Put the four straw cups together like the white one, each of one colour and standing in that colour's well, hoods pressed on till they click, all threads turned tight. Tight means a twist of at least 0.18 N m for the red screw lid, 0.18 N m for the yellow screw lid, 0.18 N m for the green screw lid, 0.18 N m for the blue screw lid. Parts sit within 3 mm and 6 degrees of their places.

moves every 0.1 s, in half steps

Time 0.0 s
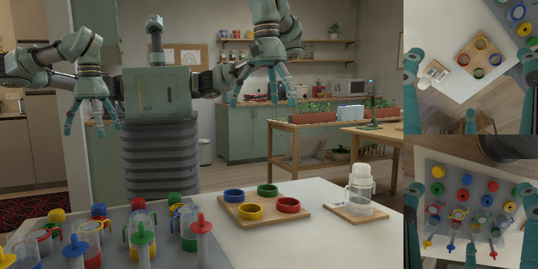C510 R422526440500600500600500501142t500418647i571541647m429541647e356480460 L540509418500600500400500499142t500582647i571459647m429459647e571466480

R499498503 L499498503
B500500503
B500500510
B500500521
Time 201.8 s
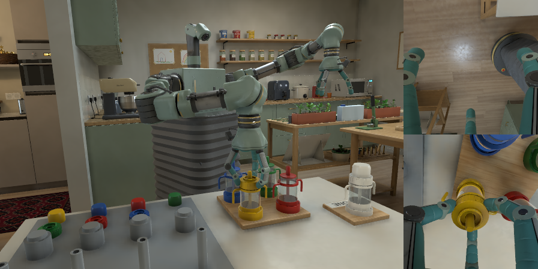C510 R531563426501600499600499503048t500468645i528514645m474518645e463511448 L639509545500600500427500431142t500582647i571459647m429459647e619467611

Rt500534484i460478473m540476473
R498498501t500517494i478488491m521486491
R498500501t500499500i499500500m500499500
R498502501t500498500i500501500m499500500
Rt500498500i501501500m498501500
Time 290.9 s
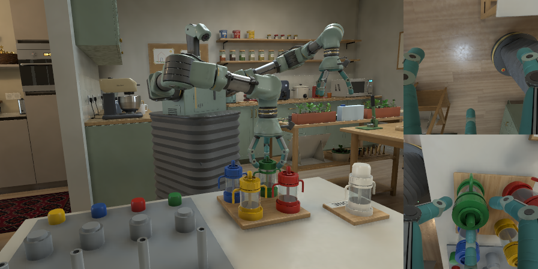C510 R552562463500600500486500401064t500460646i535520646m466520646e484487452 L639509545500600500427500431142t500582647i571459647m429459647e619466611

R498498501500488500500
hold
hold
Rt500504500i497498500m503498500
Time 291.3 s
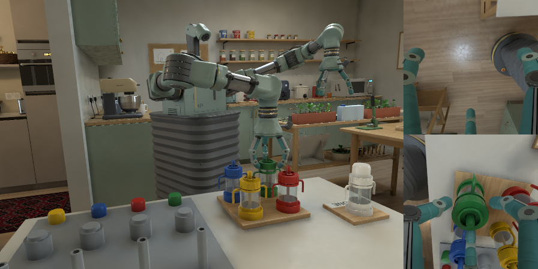C510 R552562463500600500492500400064t500460646i535520646m466520646e484486452 L639509545500600500427500431142t500582647i571459647m429459647e619466611

Rt500511500i490494500m510494500
Rt500508500i493496500m507496500
Rt500504499i493496498m506496498
Rt500511496i485491494m515491494
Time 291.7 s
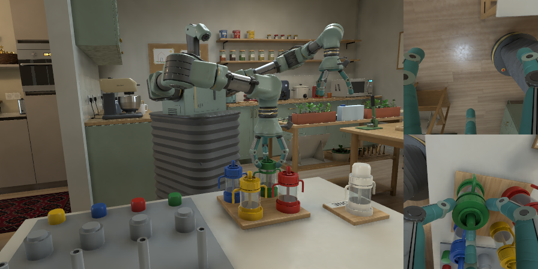C510 R552562463500600500492500400051t500466646i529517646m471517646e484486452 L639509545500600500427500431142t500582647i571459647m429459647e619466611

Rt500520492i476486488m525486488
Rt500520492i475486488m525486488
R497506502i476486489m524486489
R495512503500508500500
R495514503500544500500
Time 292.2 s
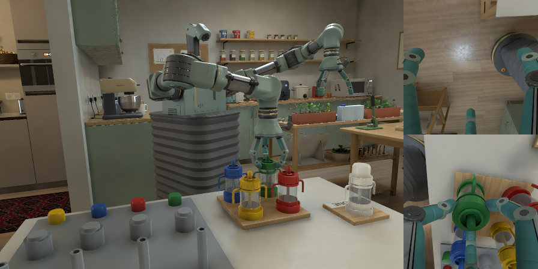C510 R552562463500600500489500401049t500468645i528517646m472517645e484487452 L639509545500600500427500431142t500582647i571459647m429459647e619466611

R494512501500586500500i476485489
R496512500500618500500
R494512501500630500500
R496510500500632500500
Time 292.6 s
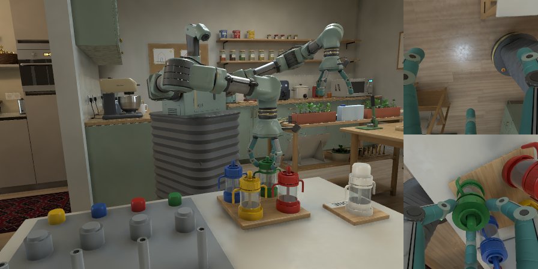C510 R552562463500600499429500429049t500468645i528516646m472517645e483489451 L639509545500600500427500431142t500582647i571459647m429459647e619466611

R494510501503632501500
R496510500503632501500e501542497
R494510501501632502500e499542498
R494510501500632500500e503536498
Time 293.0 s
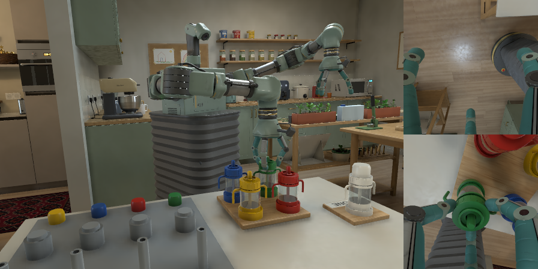C510 R552562463500600500400500501049t500468645i529516646m472517645e482494451 L639509545500600500427500431142t500582647i571459647m429459647e619466611

R495510503500632500500e503532501
R494510501500632500500e500534500 Le499504494
R496510500501632502500e501540502
R496508500501632502500e504538502
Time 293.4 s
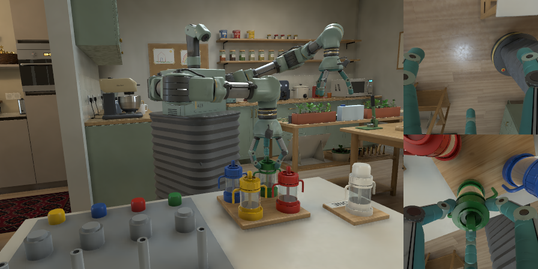C510 R552563463500600500424501565049t500467645i529516646m473516645e482499451 L639509545500600500427500431142t500582647i571459647m429459647e619467611

R496508500501632502500
R497508502500632500500
R495508503500632500500m522485490
R494508501500634500500
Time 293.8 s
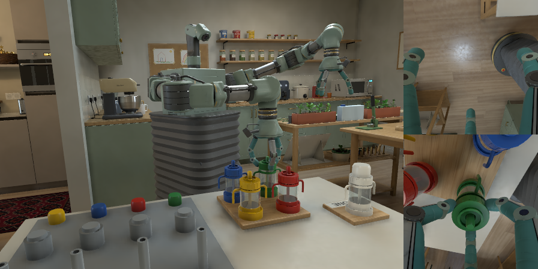C510 R552563463500600500503500600049t500467645i528516645m472516645e482504451 L639509545500600500427500431142t500582647i571459647m429459647e619467611

R494508501500632500500
R496508500500632500500
R496508500500632500500
R496508500501632502500
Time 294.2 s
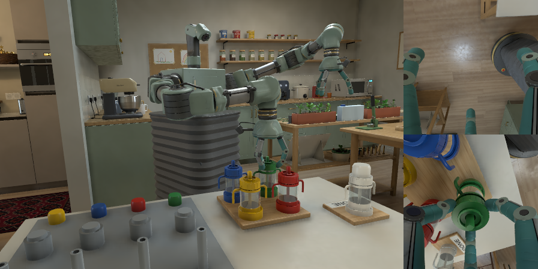C510 R552563463500600499574500567049t500467645i528516645m472516645e482510451 L639509545500600500427500431142t500582647i571459647m429459647e619467611

R496506500501632502500
R496506500500632500500
R494506501500626500500
R495506503500588500500
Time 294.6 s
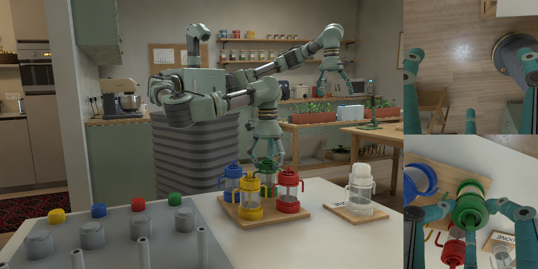C510 R552563463500600500600500496049t500467645i528516645m472516645e483515453 L639509545500600500427500431142t500582647i571459647m429459647e619467611

R495506503500546500500
hold
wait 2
R496502500t500510497i488492496m512492496
R497500499t500499500i499500500m501500500
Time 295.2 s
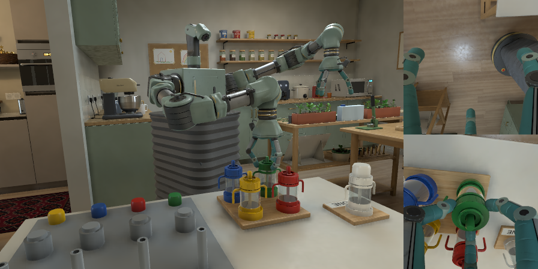C510 R551563463500600499599499485049t500467645i528516645m472516645e483517453 L639509545500600500427500431142t500582647i571459647m429459647e619467611

R497496499t500499500i501501500m499501500
R497494499t500498500i502501500m498501500
R497492499t500497500i503501500m498501500
R498494501500492500500i502501500m498501500
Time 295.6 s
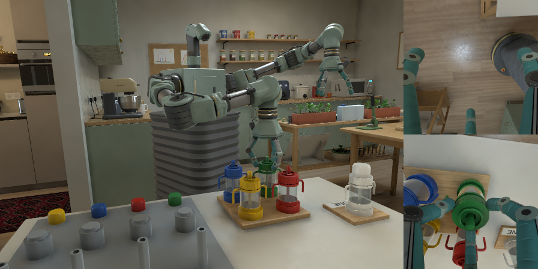C510 R552562463500600500599500485055t500464646i531518646m469517646e483516453 L639509545500600500427500431142t500582647i571459647m429459647e619467611

R498496501500456500500t500499500
R498498501500412500500t500499500i502501500m498501500
R497496499500380500500t500498501m498502501
R497496499500368500500i502501501
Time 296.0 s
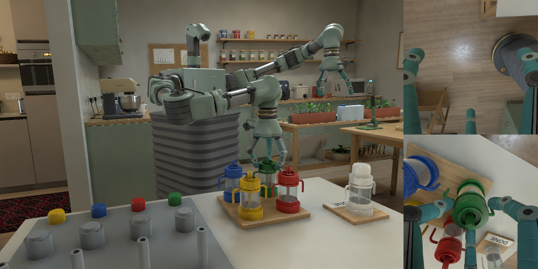C510 R552562463500600500596500527060t500462646i533519646m467519646e482513452 L639509545500600500427500431142t500582647i571459647m429459647e619467611

R497498502500366500500m498501501e502472496
R497498502500366500500
R497498502500368500500
R497496499500368500500
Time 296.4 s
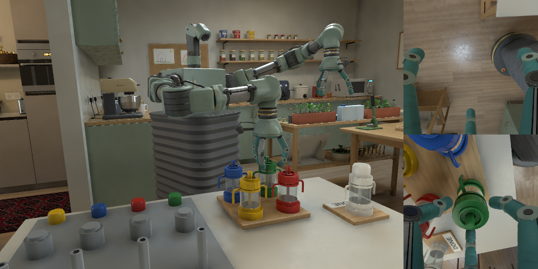C510 R552562463500600500546500589063t500461646i534520647m466520647e482507451 L639509545500600500427500431142t500582647i571459647m429459647e619466611

R497498499500368500500
R497498499500366500500
R498498501500366500500
R498496501500366500500
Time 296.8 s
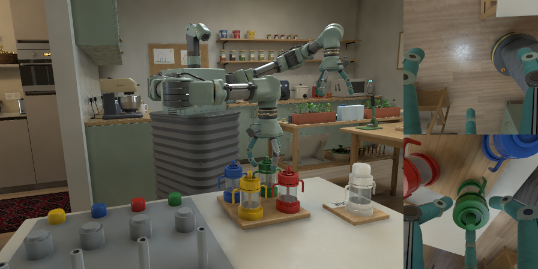C510 R552562463500600500468500595063t500461646i534520647m466520647e482501451 L639509545500600500427500431142t500582647i571459647m429459647e619466611

R498498501500368500500
R498496501500368500500
R497498502500368500500
R497496502500366500500
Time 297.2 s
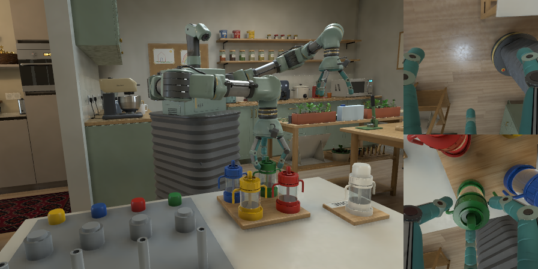C510 R552562463500600500409500542063t500461646i534520647m466520647e482496451 L639509545500600500427500431142t500582647i571459647m429459647e619466611

R496498500500366500500e508486502
R497498499500366500500
R498498501500368500500
R498498501500368500500
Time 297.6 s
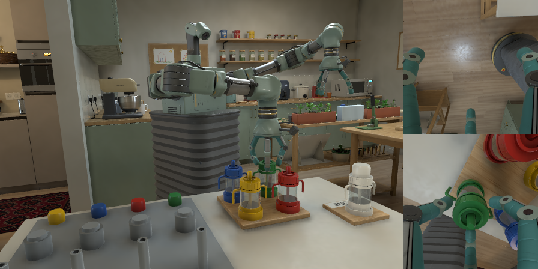C510 R552562463500600500407500463063t500461646i534520647m466520647e483492451 L639509545500600500427500431142t500582647i571459647m429459647e620466611

R498498501500366500500
R497498499500366500500
R497496499500366500500
R497496502500368500500
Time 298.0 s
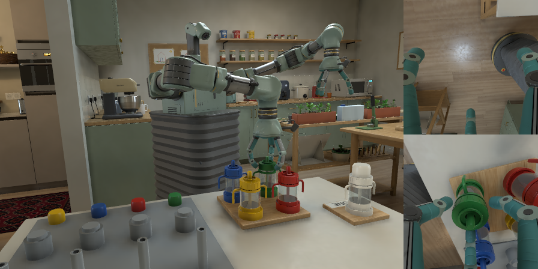C510 R552562463500600499464500407063t500461646i534520647m466520647e483488451 L639509545500600500427500431142t500582647i571459647m429459647e620466611

R497496502500368500500
R497498502501374502500
R498498501500412500500
R498498501500454500500
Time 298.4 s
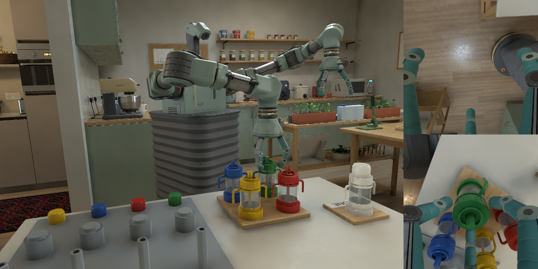C510 R552562463500600500536500407063t500461646i534520647m466520647e484485452 L639509545500600500427500431142t500582647i571459647m429459647e620466611

R497498499500488500500
hold
hold
hold
hold
